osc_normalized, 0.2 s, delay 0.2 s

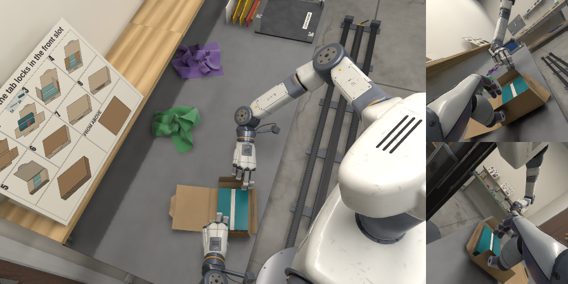R 393 -98 77, -13 49 -86, -58 67 47, 49, tips 15 13 124, 24 77 125, 6 77 125, -10 40 66, -21 39 60. L 359 76 76, 29 -43 -86, -48 71 -52, 35, tips 15 -20 124, 24 -70 125, 6 -71 125, -10 -40 66, -21 -39 60. Base. Camera 136 263 1132, 37 -35 -86, -79 -61 -9

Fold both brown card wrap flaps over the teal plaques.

[-0.061, 0.071, -0.026, -0.002, -0.173, -0.028, -0.30, 0.001, -0.020, 0.000, 0.000, 0.023, 0.000, 0.000, 0.024, 0.000, 0.000, 0.000, 0.000, 0.000, 0.000, 0.000, 0.049, -0.065, -0.029, 0.081, 0.050, -0.002, 0.16, 0.005, 0.008, -0.001, 0.000, 0.000, 0.000, 0.000, -0.008, 0.000, 0.000, 0.000, 0.000, 0.000, 0.000, 0.000, 0.000, 0.000, 0.000]
